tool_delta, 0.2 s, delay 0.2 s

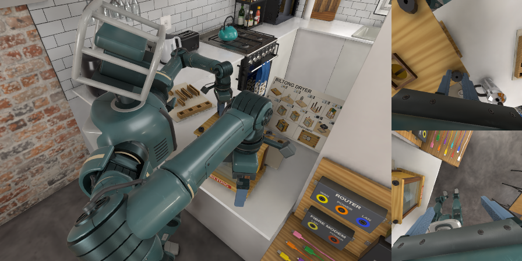R 102 461 355, 0 100 0, -10 0 -100, 110. L 112 641 889, 0 100 0, -16 0 99, 25. Base. Camera 899, 0 65 76, 100 0 0

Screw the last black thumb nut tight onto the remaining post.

R500500500 L500501501500500600493 B500500500
